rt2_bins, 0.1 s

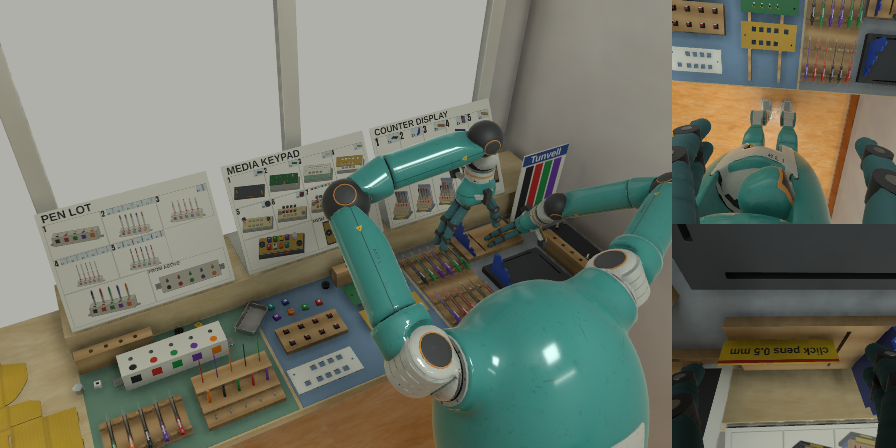R 543 -447 60, 58 3 -81, -5 100 0, 126, tips 0 -81 142, 12 80 144, -12 80 143. L 299 -57 392, 0 0 -100, 0 -100 0, 126, tips 0 75 145, 12 -74 147, -12 -74 147. Base. Camera -497 682 1259, 69 -36 -63, -46 -89 0

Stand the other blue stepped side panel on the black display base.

0 124 128 136 128 128 128 0 128 128 128 128 128 128 128 128 128 128 128 128 128 128 128 0 128 128 128 128 128 128 128 128 128 128 128 128
